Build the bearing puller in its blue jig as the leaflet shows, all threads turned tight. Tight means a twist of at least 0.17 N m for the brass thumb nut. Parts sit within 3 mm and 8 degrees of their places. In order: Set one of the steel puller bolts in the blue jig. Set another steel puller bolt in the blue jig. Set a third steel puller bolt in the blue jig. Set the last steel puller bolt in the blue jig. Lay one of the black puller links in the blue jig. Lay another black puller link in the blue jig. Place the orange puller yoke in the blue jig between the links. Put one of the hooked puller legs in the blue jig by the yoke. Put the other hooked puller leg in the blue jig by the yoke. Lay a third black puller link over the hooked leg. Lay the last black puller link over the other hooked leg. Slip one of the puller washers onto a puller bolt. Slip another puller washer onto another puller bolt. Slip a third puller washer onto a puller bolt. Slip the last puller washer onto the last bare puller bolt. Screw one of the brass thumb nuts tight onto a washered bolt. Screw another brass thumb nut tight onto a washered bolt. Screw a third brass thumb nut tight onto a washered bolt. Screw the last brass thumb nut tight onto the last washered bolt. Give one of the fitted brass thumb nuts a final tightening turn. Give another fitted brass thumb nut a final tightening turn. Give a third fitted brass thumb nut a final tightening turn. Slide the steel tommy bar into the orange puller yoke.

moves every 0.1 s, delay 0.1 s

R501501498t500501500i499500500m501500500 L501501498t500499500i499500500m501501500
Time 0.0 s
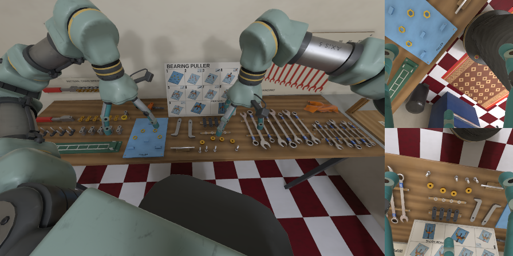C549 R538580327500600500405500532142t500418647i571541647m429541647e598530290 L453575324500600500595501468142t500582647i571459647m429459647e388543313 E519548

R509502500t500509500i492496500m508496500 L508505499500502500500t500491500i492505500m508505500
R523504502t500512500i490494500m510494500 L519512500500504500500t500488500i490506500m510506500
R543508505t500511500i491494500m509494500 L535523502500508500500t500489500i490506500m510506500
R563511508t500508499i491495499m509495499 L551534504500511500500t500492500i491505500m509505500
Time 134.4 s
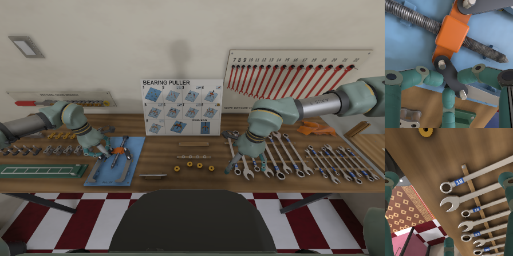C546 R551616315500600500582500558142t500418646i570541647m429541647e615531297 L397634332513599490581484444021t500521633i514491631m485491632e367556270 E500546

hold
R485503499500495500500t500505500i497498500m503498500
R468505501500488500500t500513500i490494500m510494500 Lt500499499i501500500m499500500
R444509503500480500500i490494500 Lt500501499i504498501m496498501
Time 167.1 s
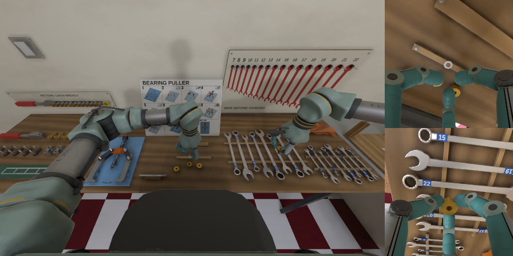C546 R597617330500600500539500592019t500483646i515509646m484509646e636539271 L499629332500600500548500587018t500517633i515492633m485491632e429572316 E500546

Rt499510495 L498501498
Rt499510495
Rt499510495 L498500498
Rt499510496
Rt499510496
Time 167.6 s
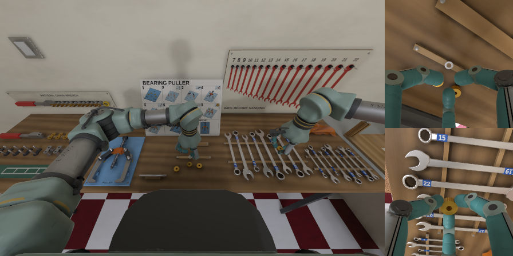C546 R597617330500600500539500592019t500483646i515509646m484509646e636539271 L498629332500600500548500588018t500517633i515492633m485491632e429572316 E500546

Rt499510496
Rt499510495
Rt499510495 L500506499t500502500i502499500m499499500
Rt499510495 L500515499
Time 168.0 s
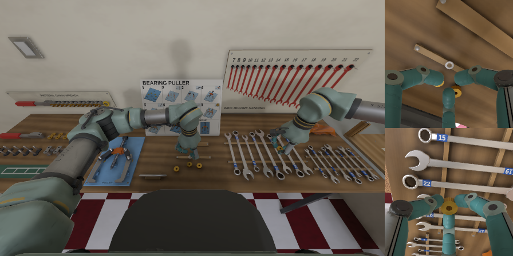C546 R597617330500600500539500592019t500483646i515509646m484509646e636539271 L498629331500600500548500588018t500517633i515492633m485491632e429572316 E500546

Rt499510495 L500525499
Rt499510495 L500529499
Rt499510495 L500527499
Rt499510495i488492493 L499521498
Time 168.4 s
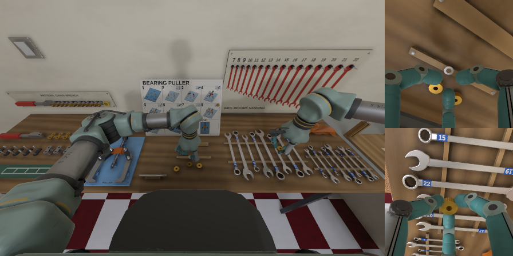C546 R597617330500600500539500592019t500483646i515509646m484509646e636539271 L498635332500600500548500588021t500519633i516491633m484490632e429576316 E500546

Rt499510496 L499513499
Rt499510496
Rt499510496
Rt499511495
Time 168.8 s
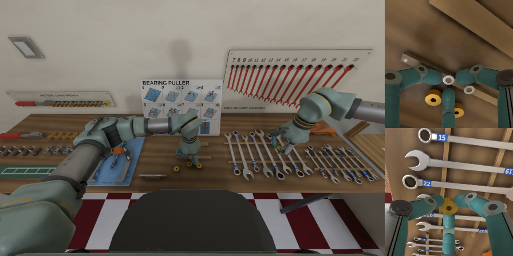C546 R597617330500600500539500592019t500483646i515509646m484509646e636539271 L499640332500600500548500588022t500519633i516491633m484490633e430579315 E500546

Rt499511495
Rt499511495
Rt499511495
Rt499511495 Lt500494500i496502500m504503500
Rt499511495
Rt499511495 Li496502500m504503500
Rt499511495 Lt500496500i496502500m504503500
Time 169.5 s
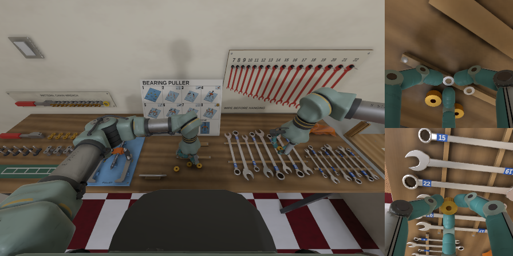C546 R597617330500600500539500592019t500483646i515508646m484509646e636539271 L498640332500600500548500588015t500515633i514492633m486492633e429579315 E500546

Rt499511495 Lt500496500i496502500m504502500
Rt499511495 Lt500496500i496503500m504502500
Rt499511495 Lt500499499i498501499m502501499
Rt499511495 Lt500498497i495503496m505503496
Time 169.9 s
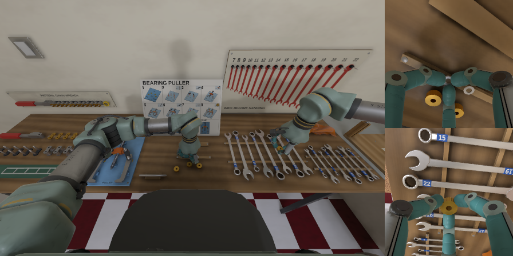C546 R597617330500600500539500592019t500483646i515508646m484509646e636539271 L499640332500600500548500588009t500512634i512493634m489494634e429579315 E500546

Rt499511495 L499501498t500497496i495503495m505503495
Rt499511495i488493494 L499499498t500497497
Rt499511495 L499496498m505502496
Rt499511495 L499492498i495502497
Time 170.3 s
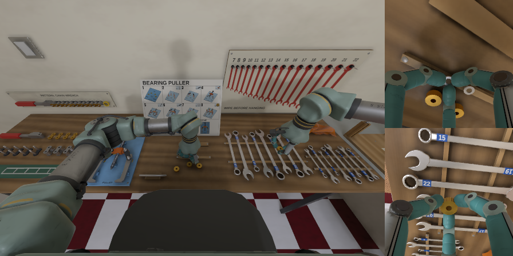C546 R597617330500600500539500592019t500483646i515508646m484509646e636539271 L498640332500600500548500588010t500512633i512493633m489494633e429579315 E500546

Rt499511495 L500482499
Rt499511495 L500469499
Rt499511495 L491457499500498500500
Rt499511495 L476450499500495500500
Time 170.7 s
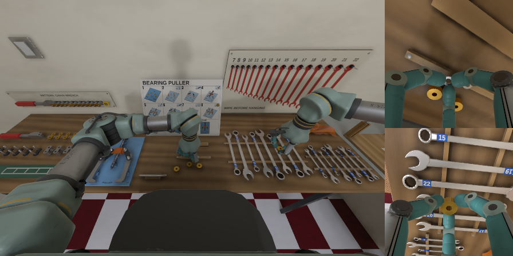C546 R597617330500600500539500592019t500483646i515509646m484509646e636539271 L498635332500600500548500588010t500512632i512493633m489494633e429576315 E500546

Rt499511495 L454456501500490500500e462476495
Rt499511495 L434471502500485500500e444487485
Rt499511495 L418486503500481500500e432498475
Rt499511495 L410495504500479500500
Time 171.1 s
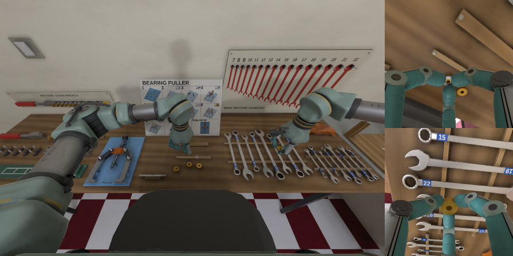C546 R597617330500600500539500592019t500483646i515509646m484509646e636539271 L488622333500600501541499591010t500512632i512493633m489494633e419567314 E500546

Rt499511495 L408499504500479500500
Rt499511495 L408500503499479500500
Rt499511495 L408500503499479500500
Rt499511495 L408501504500479500500
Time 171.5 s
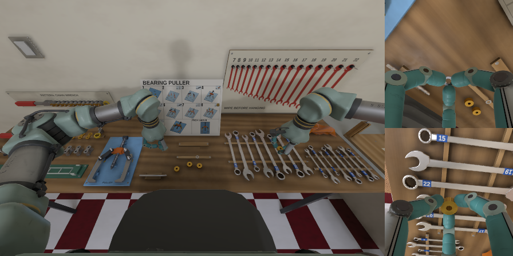C546 R597617330500600500539500592019t500483646i515509646m484509646e637539271 L460620334500600501519499598010t500512632i512493633m489494633e396567303 E500546

Rt499511495 L407501504500479501500
Rt499511495 L407501504500479501500
Rt499511495 L407501504500479501500
Rt499511495 L409503504500479500500
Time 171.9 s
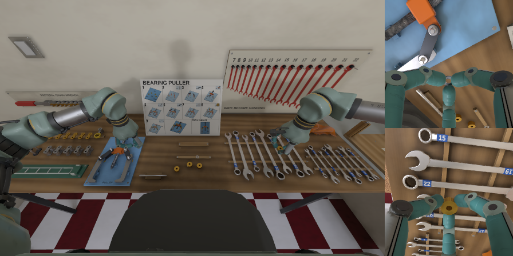C546 R597617330500600500539500592019t500483646i515509646m484509646e637539271 L431620336500600500496500600010t500512632i512493633m489494633e378565287 E500546

Rt499511495 L422510503500482500500
Rt499511495 L443521502500486500500
Rt499511495 L466525500
Rt499511495 L484519499
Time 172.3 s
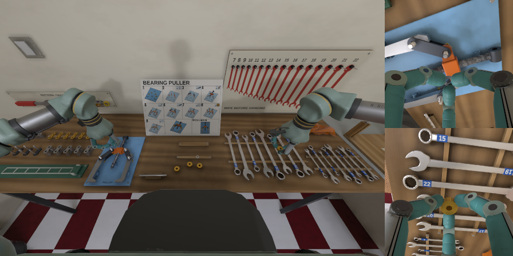C546 R597617330500600500539500592019t500483646i515509646m484509646e637539271 L406623337501600500476500597010t500512632i512493633m489494633e369564274 E500546

Rt499511495
Rt499511495
Rt499511495 L500501498501500501500
Rt499511495
